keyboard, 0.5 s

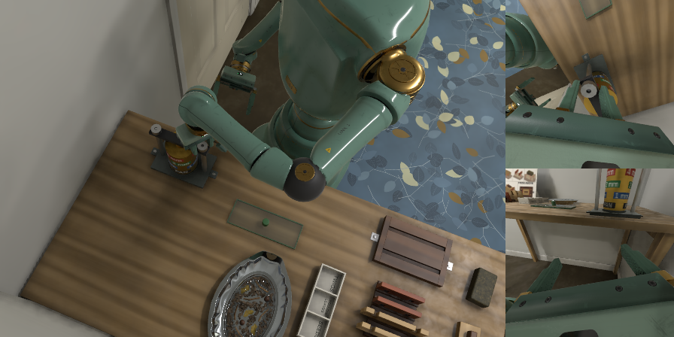R 6 1315 780, -20 13 -97, -95 -26 16, 110. L -70 1104 528, 0 100 0, -86 0 -52, 37. Base. Camera 2083, 5 92 39, 100 -6 0

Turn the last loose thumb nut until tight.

L> r1 e37 x13
